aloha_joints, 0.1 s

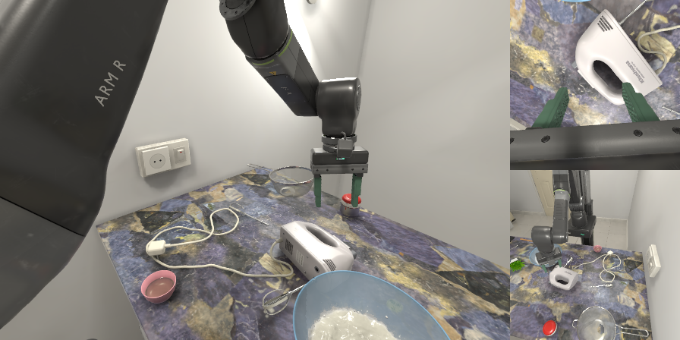R joints -12 49 72 -8 62 -24, 641 33 179, -1 -12 -99, -65 75 -9, 69. Torso joints 476. Camera 192 -178 457, 62 67 -40, 74 -68 1
[-0.214, 0.847, 1.250, -0.138, 1.078, -0.427, 0.63, 0.476]

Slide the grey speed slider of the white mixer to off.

[-0.165, 0.949, 1.176, -0.018, 1.022, -0.438, 0.63, 0.476]
